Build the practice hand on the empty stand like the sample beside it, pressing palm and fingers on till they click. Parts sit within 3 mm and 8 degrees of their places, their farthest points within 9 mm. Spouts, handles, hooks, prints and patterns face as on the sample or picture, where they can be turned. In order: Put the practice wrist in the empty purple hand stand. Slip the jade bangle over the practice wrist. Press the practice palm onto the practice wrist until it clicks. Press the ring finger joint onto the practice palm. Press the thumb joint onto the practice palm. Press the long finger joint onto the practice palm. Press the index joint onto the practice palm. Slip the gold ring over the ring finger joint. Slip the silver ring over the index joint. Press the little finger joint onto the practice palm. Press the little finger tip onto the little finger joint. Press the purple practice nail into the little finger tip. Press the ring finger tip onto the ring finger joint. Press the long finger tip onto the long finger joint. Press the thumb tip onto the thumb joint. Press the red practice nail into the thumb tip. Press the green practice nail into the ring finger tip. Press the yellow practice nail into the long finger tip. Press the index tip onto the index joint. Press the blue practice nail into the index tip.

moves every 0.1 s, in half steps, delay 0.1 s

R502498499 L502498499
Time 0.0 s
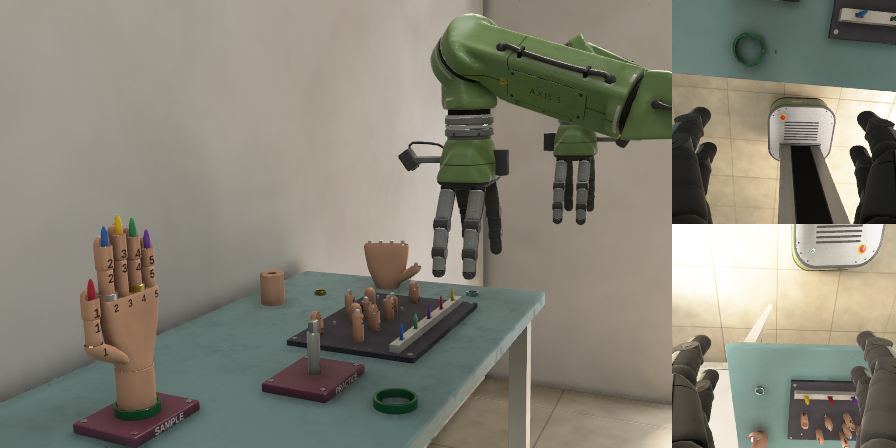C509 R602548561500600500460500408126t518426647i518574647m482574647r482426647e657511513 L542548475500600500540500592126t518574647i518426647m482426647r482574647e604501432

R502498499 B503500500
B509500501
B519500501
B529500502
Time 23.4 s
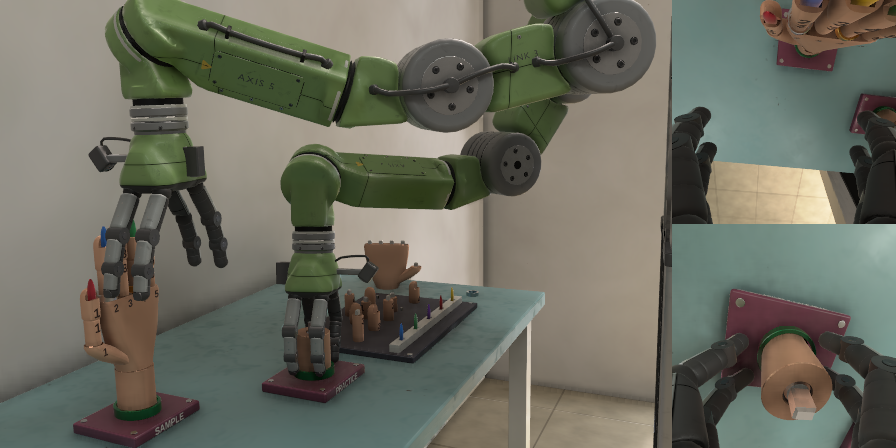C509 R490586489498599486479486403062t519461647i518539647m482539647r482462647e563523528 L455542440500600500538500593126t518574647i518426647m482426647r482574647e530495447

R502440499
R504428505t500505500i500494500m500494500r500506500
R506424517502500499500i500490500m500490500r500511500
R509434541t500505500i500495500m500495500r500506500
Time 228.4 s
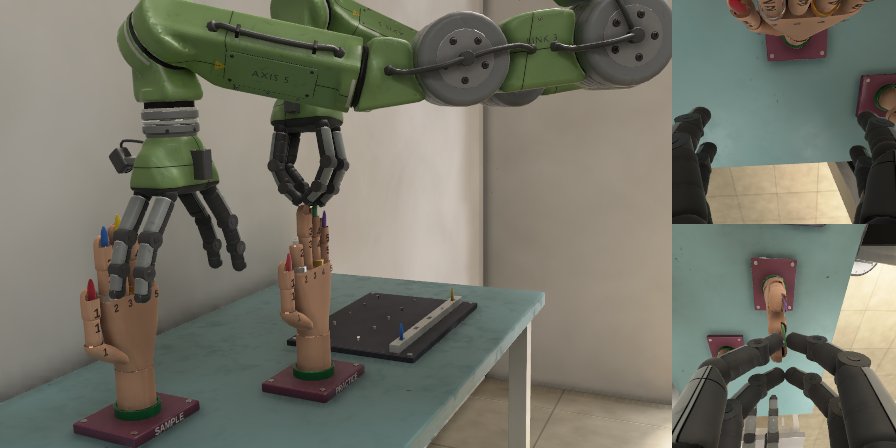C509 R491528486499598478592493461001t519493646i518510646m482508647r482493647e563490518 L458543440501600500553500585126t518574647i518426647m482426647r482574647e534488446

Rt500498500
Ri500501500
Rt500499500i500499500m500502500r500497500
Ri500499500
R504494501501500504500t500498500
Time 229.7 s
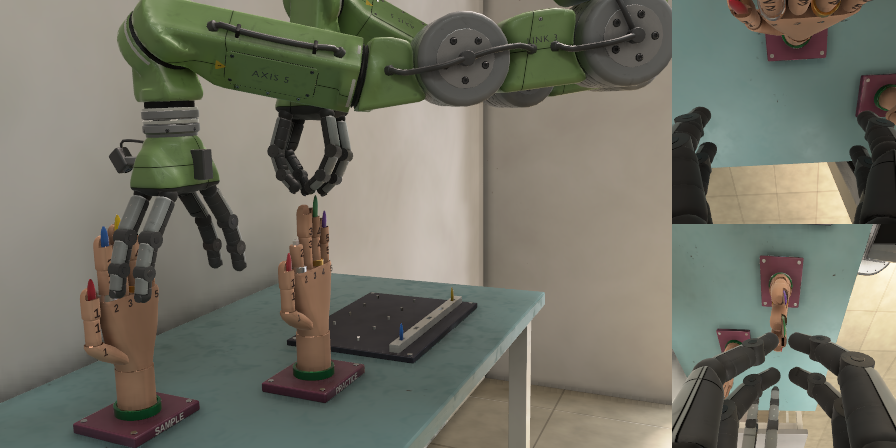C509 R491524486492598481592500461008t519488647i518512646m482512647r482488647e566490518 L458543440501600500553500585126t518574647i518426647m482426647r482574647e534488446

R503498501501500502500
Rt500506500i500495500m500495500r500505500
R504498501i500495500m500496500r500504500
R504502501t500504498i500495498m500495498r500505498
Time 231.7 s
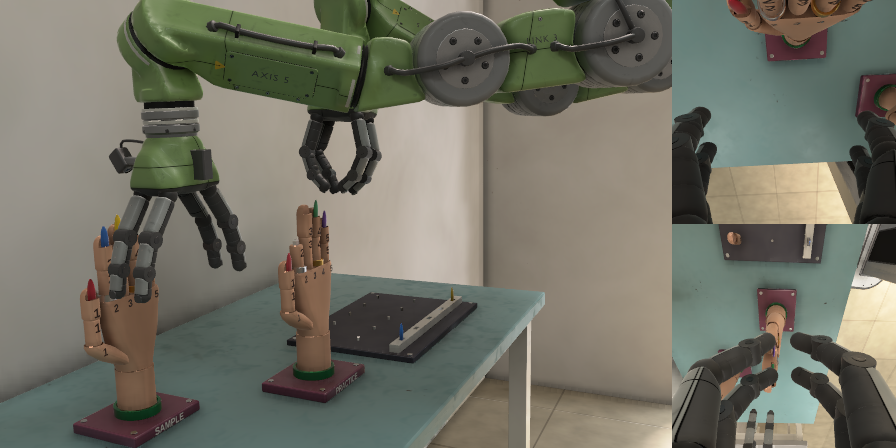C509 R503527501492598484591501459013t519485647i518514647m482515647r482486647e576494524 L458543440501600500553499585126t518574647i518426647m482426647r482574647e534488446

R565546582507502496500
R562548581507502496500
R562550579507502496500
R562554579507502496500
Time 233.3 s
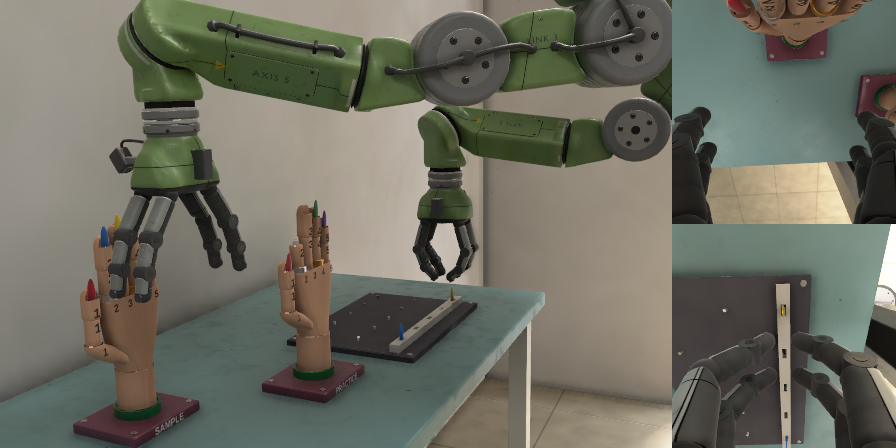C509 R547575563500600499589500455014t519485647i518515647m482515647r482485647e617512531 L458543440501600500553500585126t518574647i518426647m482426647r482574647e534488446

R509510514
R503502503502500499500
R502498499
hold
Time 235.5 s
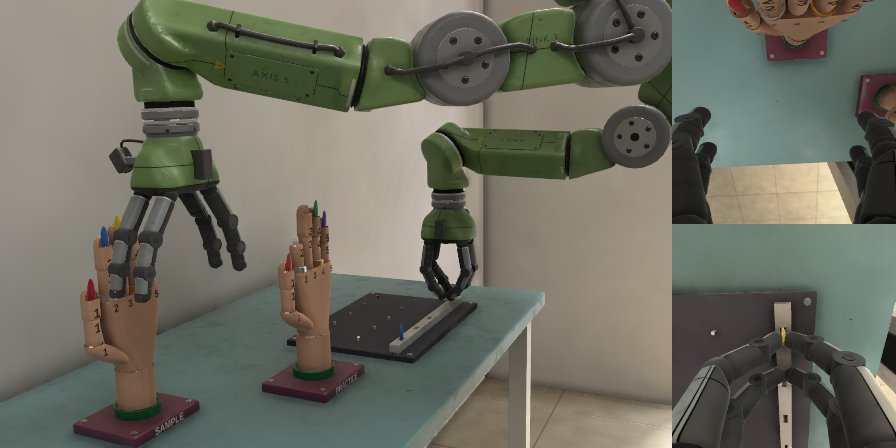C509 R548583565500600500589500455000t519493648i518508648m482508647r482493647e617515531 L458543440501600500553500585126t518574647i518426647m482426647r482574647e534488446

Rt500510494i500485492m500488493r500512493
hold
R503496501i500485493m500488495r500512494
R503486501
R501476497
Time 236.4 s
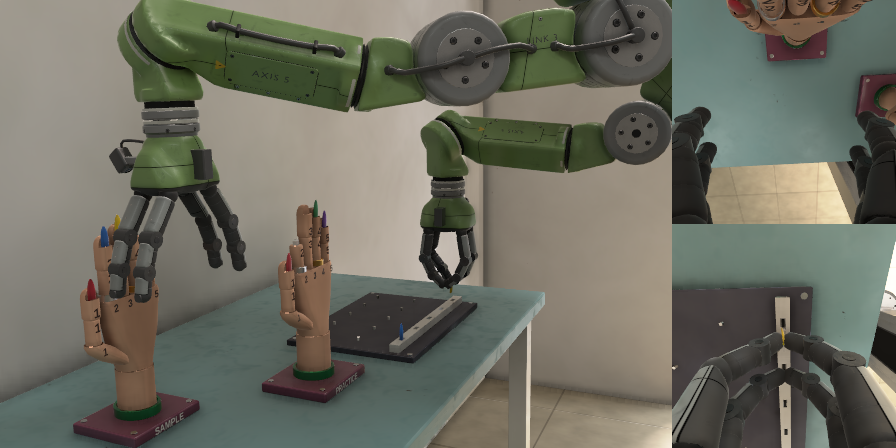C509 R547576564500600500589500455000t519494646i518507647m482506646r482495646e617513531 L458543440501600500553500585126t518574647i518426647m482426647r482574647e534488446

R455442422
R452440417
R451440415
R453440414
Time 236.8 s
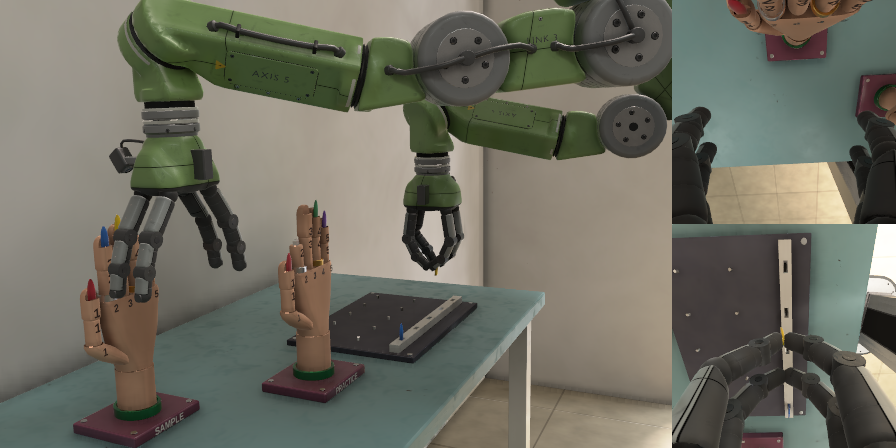C509 R538564549500600501589500454000t519494646i518507647m482506646r482495646e613510532 L458543440501600500553500585126t518574647i518426647m482426647r482574647e534488446

R454440416
R454438416
R455436416
R456436418
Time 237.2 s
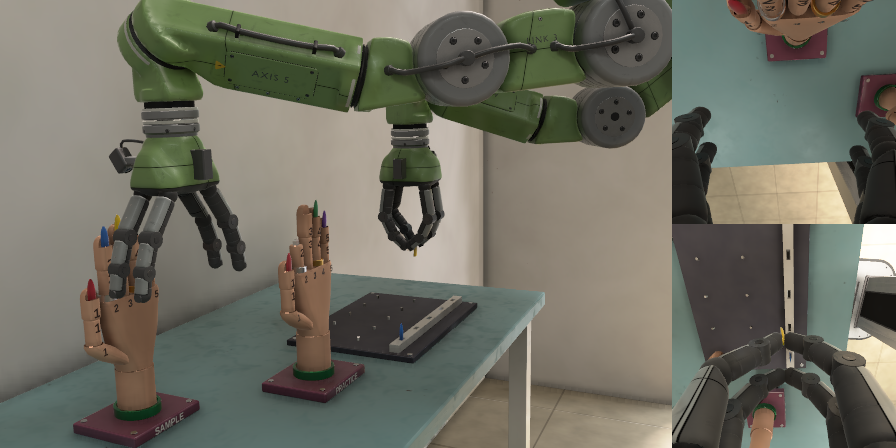C509 R528552531500600501589500454000t519494646i518507647m482506646r482495646e603506532 L458543440501600500553500585126t518574647i518426647m482426647r482574647e534488446

R456436418
R454436416
R454438416
R450442418
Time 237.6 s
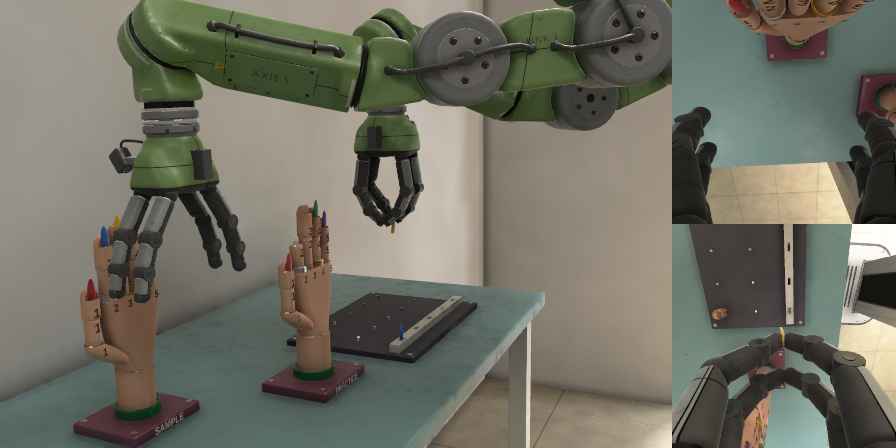C509 R518539513500600501589500454000t519494646i518507647m482506646r482495646e590498527 L458543440501600500553500585126t518574647i518426647m482426647r482574647e534488446

R447446416
R441454416
R435462418
R433476425
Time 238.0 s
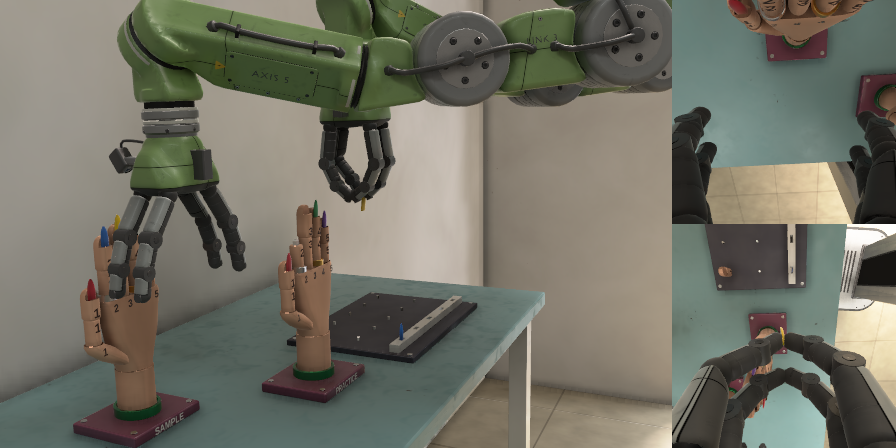C509 R506528495501600501589500454000t519494646i518507647m482506646r482495646e575489518 L458543440501600500553500585126t518574647i518426647m482426647r482574647e534488446

R437488436
R450498451
R467502471
R483502487
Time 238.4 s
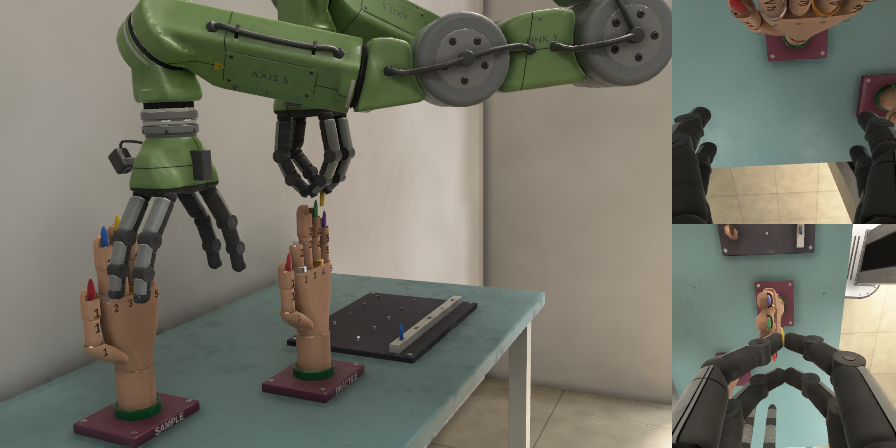C509 R492524481501600501589499454000t519494646i518507647m482506646r482495646e561483509 L457543440501600500553500585126t518574647i518426647m482426647r482574647e534488446

hold
hold
hold
hold
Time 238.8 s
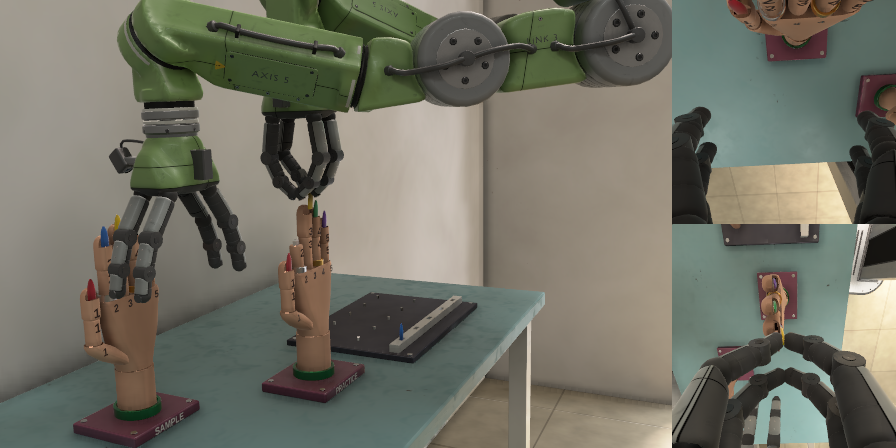C509 R490525479500600500589500454000t519494646i518507647m482506646r482495646e558483508 L458543440501600500553500585126t518574647i518426647m482426647r482574647e534488446

hold
hold
R503500501
Re508472504
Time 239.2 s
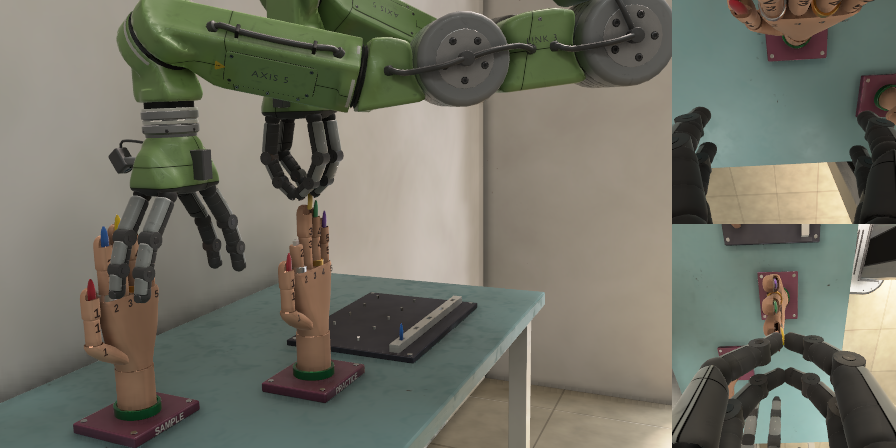C509 R490525479500600500589500454000t519494646i518507647m482506646r482495646e559483508 L458543440501600500553500585126t518574647i518426647m482426647r482574647e534488446

Re508470504
hold
R504500501
R503500501
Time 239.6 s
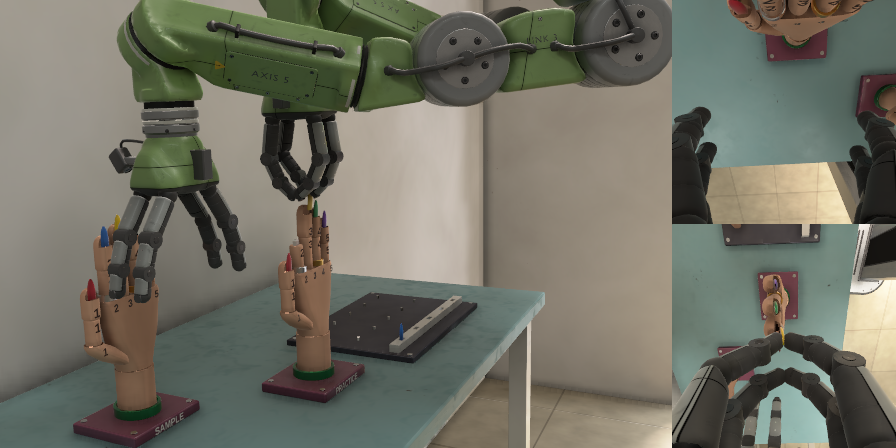C509 R490525480500600500589500454000t519494646i518507647m482506646r482495646e559480508 L458543440501600500553500585126t518574647i518426647m482426647r482574647e534488446

R498498507495500491500
R491498511489498485500
R492502509492498488500
R499506504
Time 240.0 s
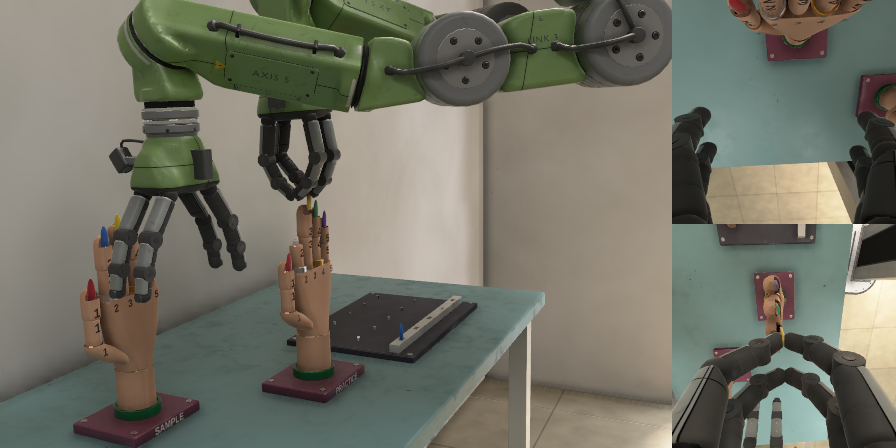C509 R489525480506600496589493454000t519494646i518507647m482506646r482495646e556478509 L458543440501600500553500585126t518574647i518426647m482426647r482574647e534488446

R504506501
R506508500
R504508501
R503508501498500501500
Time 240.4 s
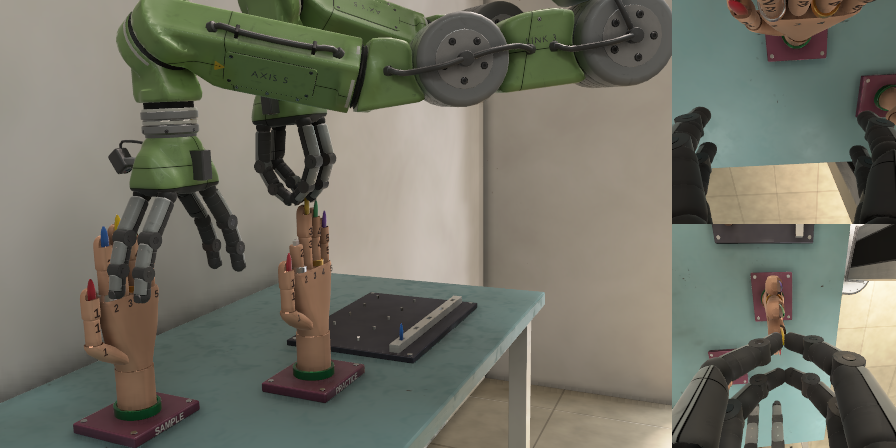C509 R488527481508600495589491455000t519494646i518507647m482506646r482495646e555478510 L458543440501600500553500585126t518574647i518426647m482426647r482574647e534488446

Rt499509497i500484493
hold
hold
hold
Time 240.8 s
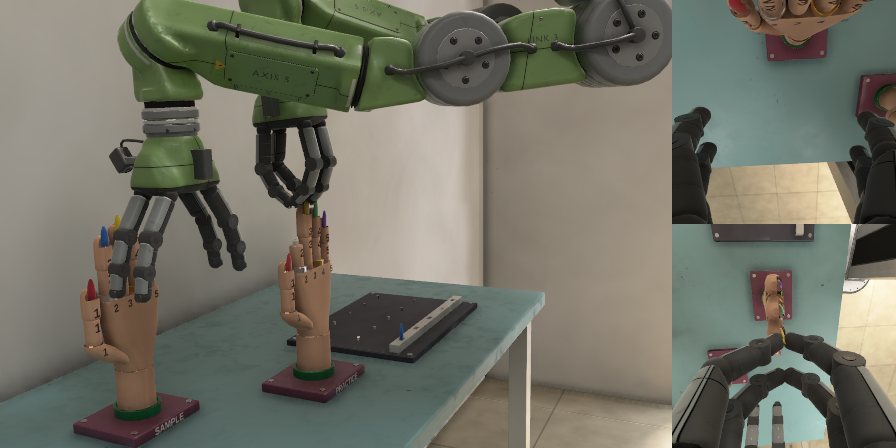C509 R488528481508600495589491455000t519494646i518507647m482506646r482495646e555479510 L458543440501600500553500585126t518574647i518426647m482426647r482574647e534488446

R503498501
hold
hold
hold
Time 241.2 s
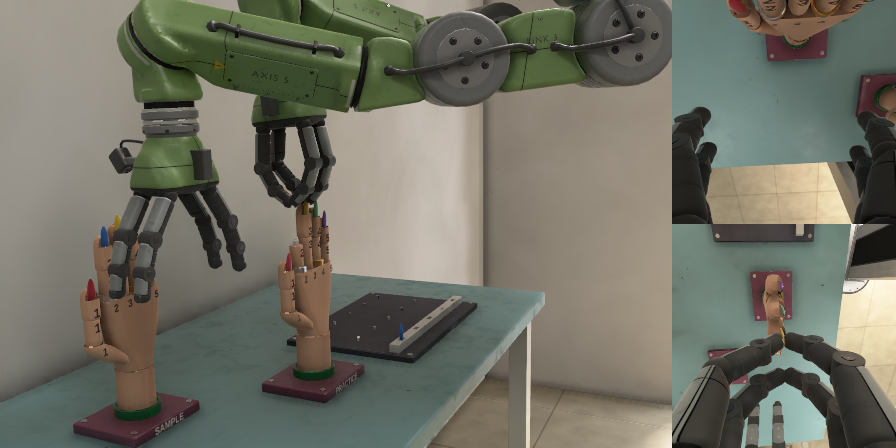C509 R488527481508600495589491455000t518494647i518507647m482506646r482495646e555479510 L458543440501600500553500585126t518574647i518426647m482426647r482574647e534488446

R504500501t500507496i500486493m500490495r500510495
Rt500503498i500494497m500496498r500504498
Rt500499500i500501500m500501500r500499500
Rm500502500r500498500
Rt500498500i500502500m500502500r500498500
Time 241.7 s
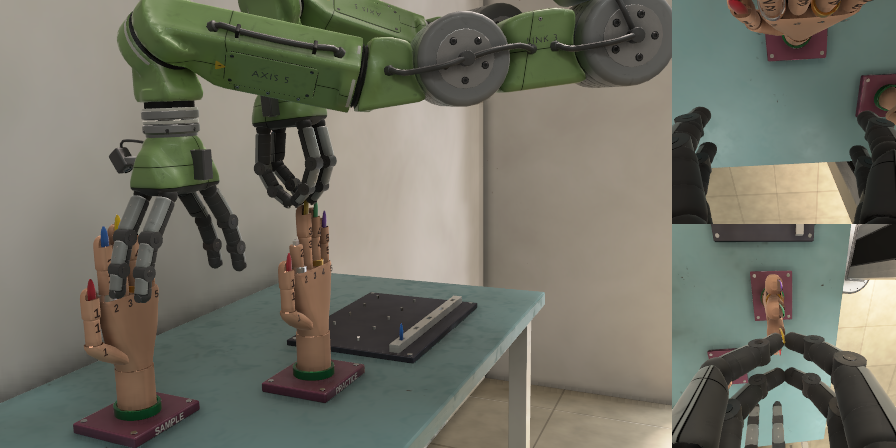C509 R488527481508600495589491455000t518493647i518508647m482507646r482493646e555479510 L458543440501600500553500585126t518574647i518426647m482426647r482574647e534488446

Rt500497500i500502500m500502500r500498500
Rt500495500i500504500m500503500r500497500
Rt500495501m500502500r500498500
Rt500495501i500502500
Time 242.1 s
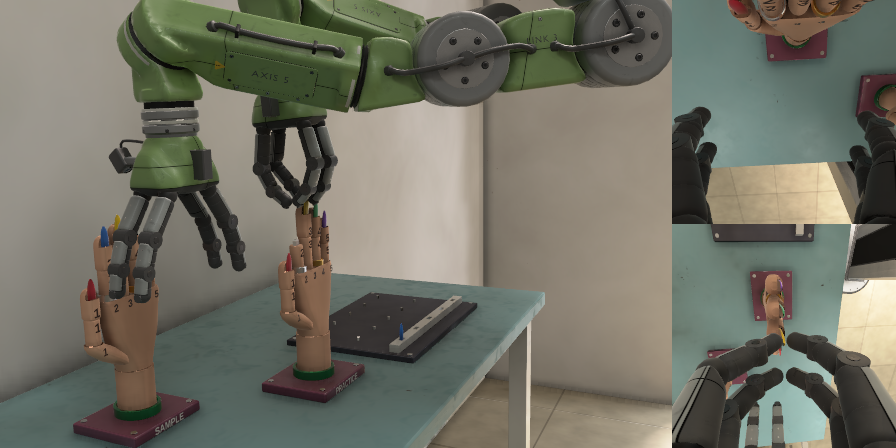C509 R488528481508600495589491455005t518491646i518511647m482510646r482491646e555479510 L458543440501600500553500585126t518574647i518426647m482426647r482574647e534488446

Rt500496501
Rt500496501
R503494501501500504500t500499500m500501500r500499500
R504486501505500509500t500501499i500500499
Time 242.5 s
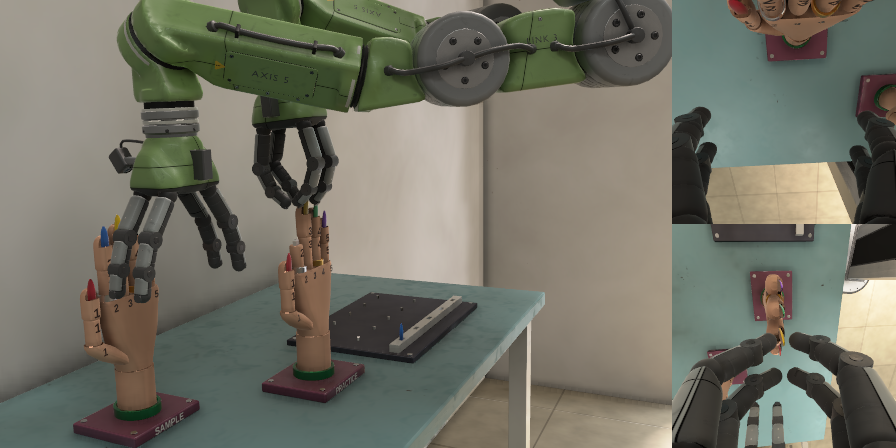C509 R488528481508600495589491455010t518486647i518513648m482510646r482490646e555479510 L458543440501600500553500585126t518574647i518426647m482426647r482574647e534488446

R506480500508500510500r500498500
R506478498508500510500t500501500m500501501r500499501
R504484499505500509500r500499501
hold
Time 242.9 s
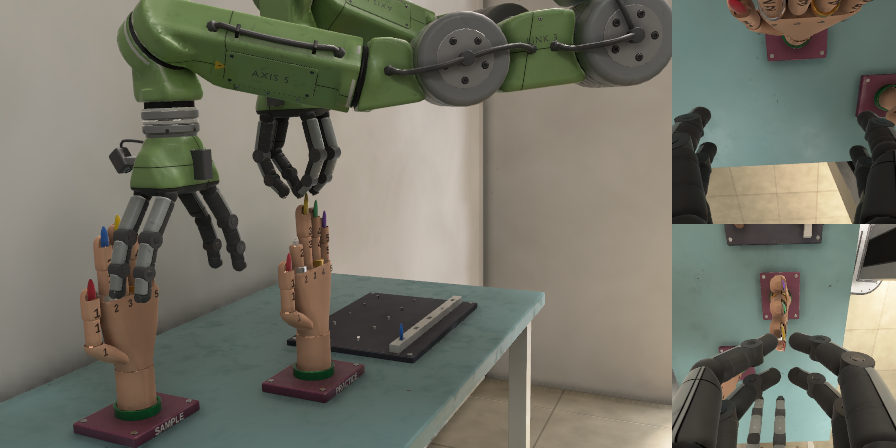C509 R488524481501600500589499455009t518487646i518512647m482512646r482488646e557479509 L458543440501600500553500585126t518574647i518426647m482426647r482574647e534488446

R503498501
Rt500502500i500498500m500498500r500502500
Rt500505500i500495500m500494500r500506500
Rt500505500
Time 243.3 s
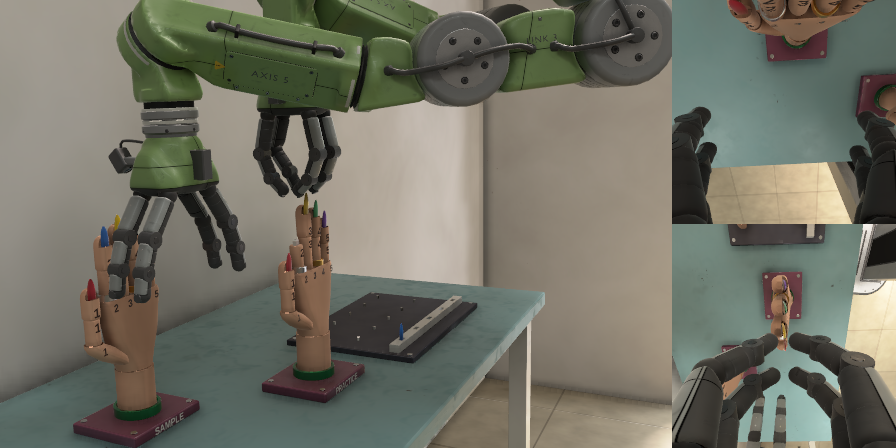C509 R488524481500600500589500455007t518488647i518512647m482511647r482489647e558479509 L458543440501600500553500585126t518574647i518426647m482426647r482574647e534488446

Rt500505500i500495500m500494500r500506500
Rt500505500i500495500
R504502501t500503498i500495498m500494497r500506497
R503508501t500507496i500489495m500488494r500512494
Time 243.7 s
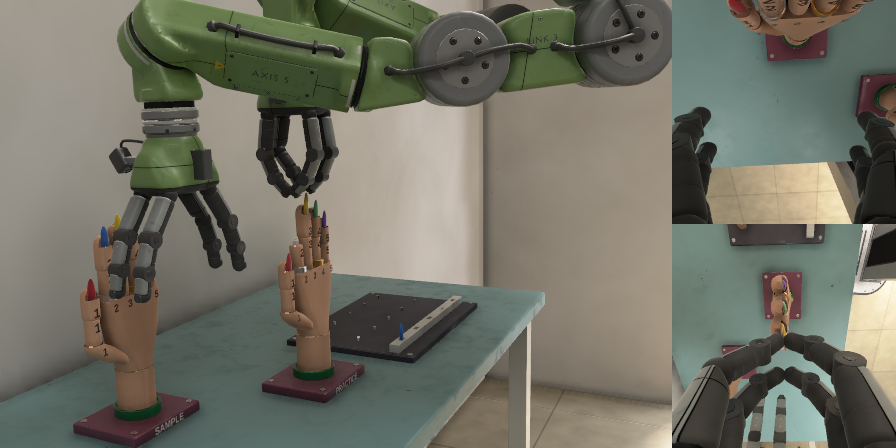C509 R488524481500600500589500455000t518494647i518507647m482507648r482493648e558479509 L458543440501600500553500585126t518574647i518426647m482426647r482574647e534488446

R503510501t500505498i500493497m500492497r500508497
R503510501t500504499
R504512501t500505499i500494498m500489496r500511496
R506512500
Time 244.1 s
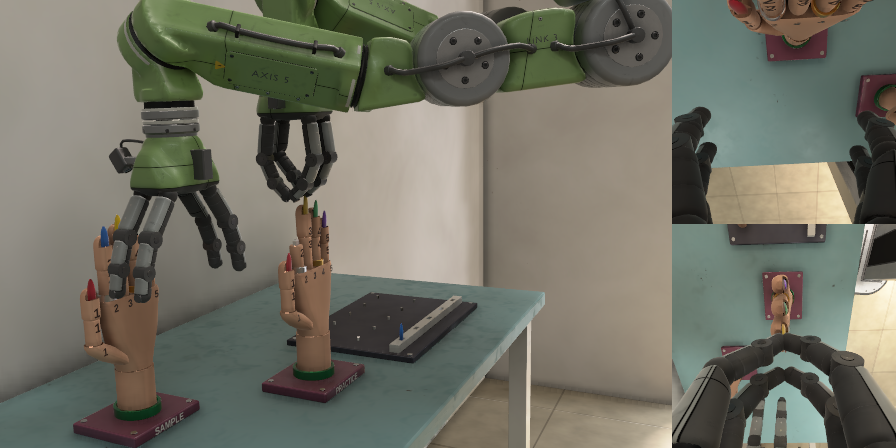C509 R488526481499600500589501455000t518496646i518504645m482506647r482494647e558480509 L458543440501600500553500585126t518574647i518426647m482426647r482574647e534488446

hold
R505506503i500493497
hold
hold
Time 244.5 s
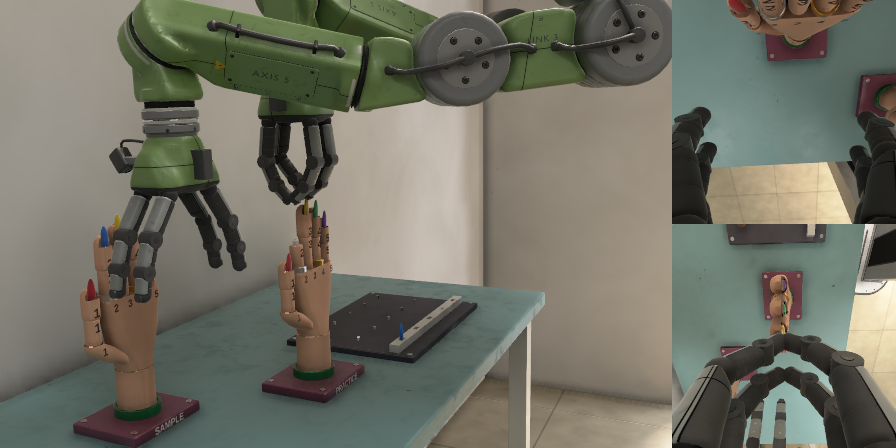C509 R488526481499600500589501455000t518496646i518504646m482506647r482494647e558481509 L458543440501600500553500585126t518574647i518426647m482426647r482574647e534488446

R504494501t500504498i500494498m500491496r500508496
R504482505t500501499i500498499m500496498r500504498
R492478526t500498500i500503500m500501499r500499499
R479484551t500493500i500508500m500506499r500494499
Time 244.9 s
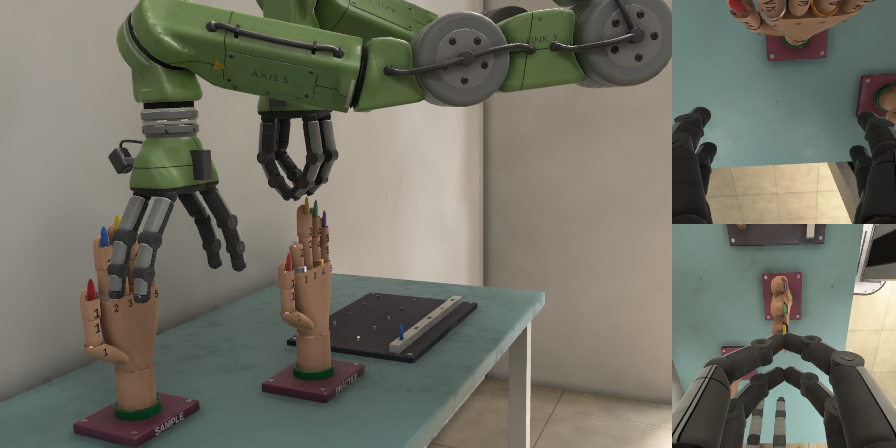C509 R488524482500600500589500455000t518495647i518505646m482506647r482494647e558480509 L458543440501600500553500585126t518574647i518426647m482426647r482574647e534488446

R474510574t500488499i500513500m500511499r500489499
R473538585t500485500i500515501m500515500r500485500
R482562586t500489500m500512500r500488500
R491572581i500506500
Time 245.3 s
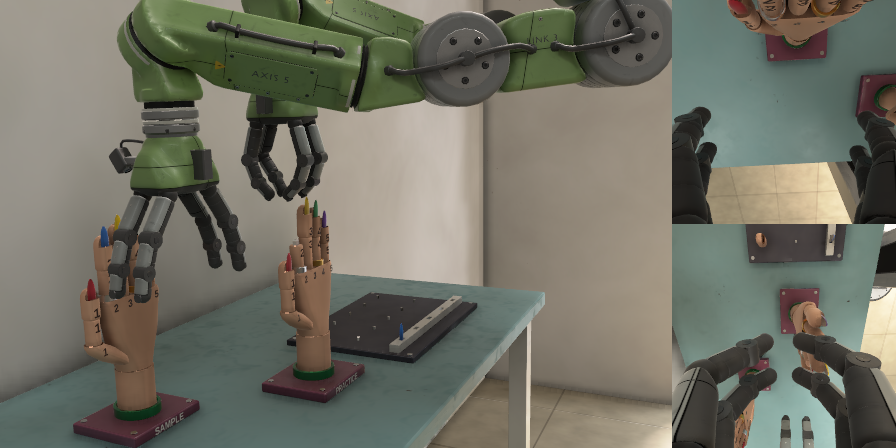C509 R482528497500600500589500455021t518481646i518518646m482517647r482483647e556480515 L458543440501600500553500585126t518574647i518426647m482426647r482574647e534488446

R503580573i500502500
R509584566m500501500
R514588561
R517590560
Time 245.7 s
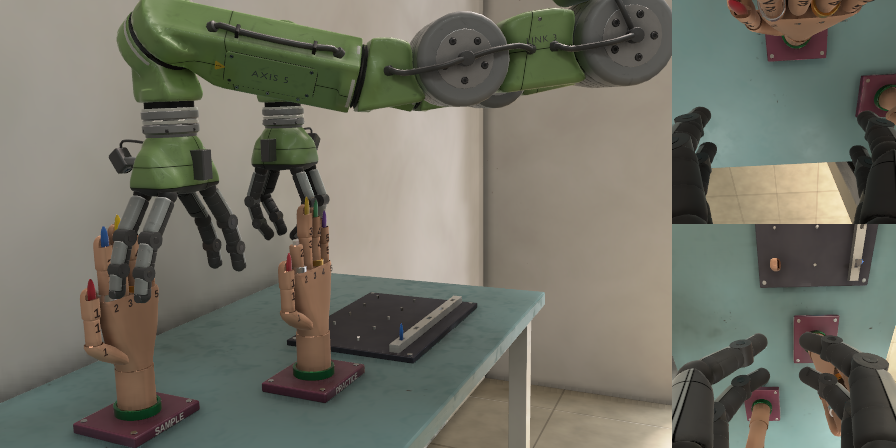C509 R482546512500600500589500455028t518478647i518522647m482522646r482478646e558490523 L458543440501600500553500585126t518574647i518426647m482426647r482574647e534488446

R519592559
R521590556
R521584550
R519574544
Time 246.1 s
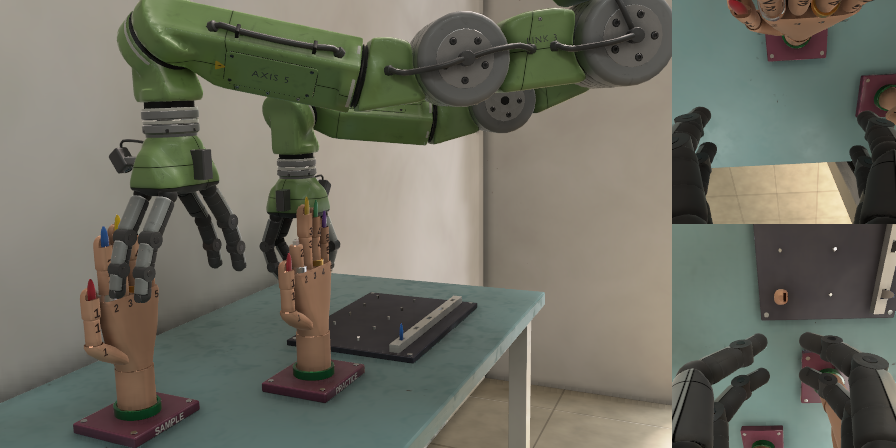C509 R485565524500600500589500455028t518478647i518522647m482522646r482478646e562499528 L458543440501600500553500585126t518574647i518426647m482426647r482574647e534488446

R514554531
R510532518
R505514509500502500500
hold
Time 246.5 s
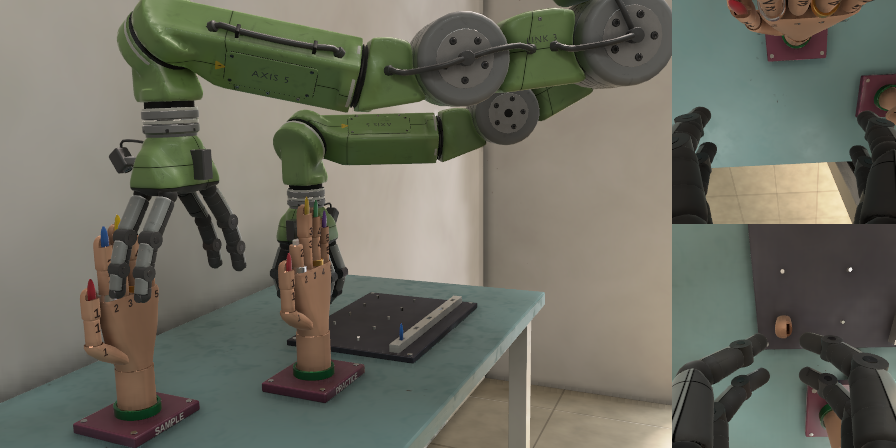C509 R488576529500600500589500454028t518478647i518522647m482522646r482478646e565504531 L458543440501600500553500585126t518574647i518426647m482426647r482574647e534488446

hold
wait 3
R504496501
hold
hold
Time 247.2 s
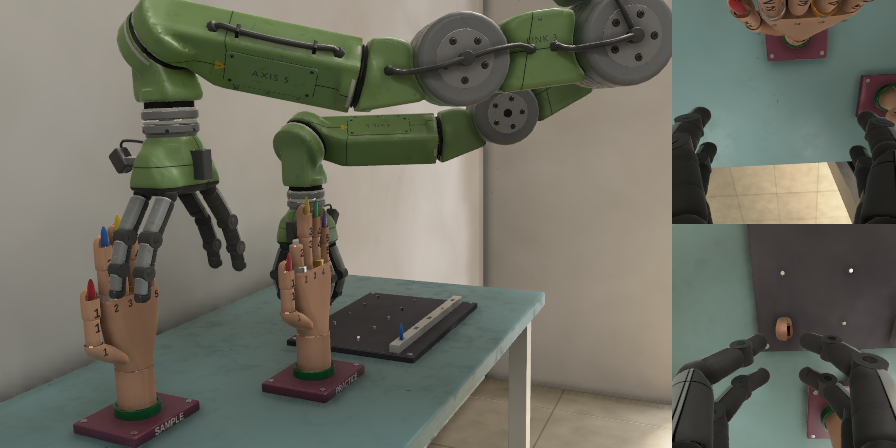C509 R488576530500600500589500454028t518478647i518522647m482522646r482478646e565504531 L458543440501600500553500585126t518574647i518426647m482426647r482574647e534488446

R502498499
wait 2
R502508499
R502520499
R504532499500498500500
